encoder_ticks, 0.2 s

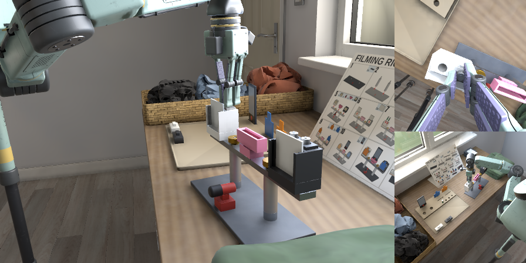R joints 71 107 -78 103 -71 97 3, 682 -141 204, 1 0 -100, 52 -85 0, 11. Torso joints 602. Base. Camera 464 -927 376, 17 94 -29, 98 -19 -5
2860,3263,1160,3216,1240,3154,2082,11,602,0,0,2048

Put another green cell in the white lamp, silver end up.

2860,3262,1159,3215,1238,3153,2081,26,602,0,0,2048
